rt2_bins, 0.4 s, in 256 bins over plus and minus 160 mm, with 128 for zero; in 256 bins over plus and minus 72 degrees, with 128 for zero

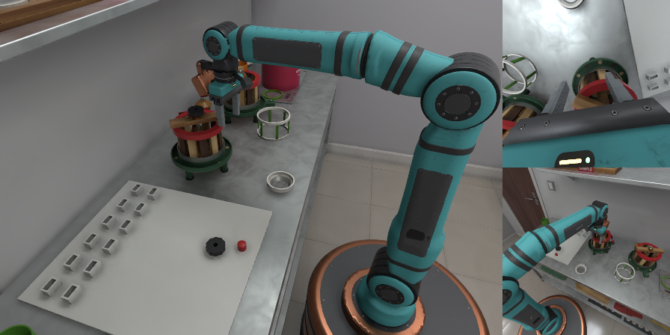R 464 -421 1026, 0 -1 -100, 72 69 -1, 68. Base. Camera 600 414 1499, -18 -76 -62, -97 25 -2

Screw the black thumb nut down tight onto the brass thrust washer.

0 151 197 107 128 128 153 96 128 128 128
